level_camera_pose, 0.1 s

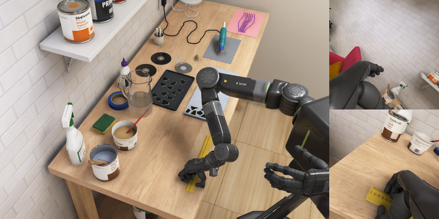R 118 1180 736, -10 96 -25, -93 0 38, 19, tips 17 20 106, 18 65 108, 6 44 74, -10 40 66, -21 39 59. L 310 686 506, -60 21 77, 80 11 59, 96, tips 15 12 123, 21 -106 124, 4 -106 125, -13 -107 122, -28 -104 102. Camera 2055, 1 71 70, 100 -1 0
R529795434490596475407500538019t500500500i500500500m500500500r500500500l500500500 L578672376440521577580511559096t500500500i500500500m500500500r500500500l500500500

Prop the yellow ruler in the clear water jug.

R530795434490597476407500538003t500510498i502492496m500500498r500500498l500500498
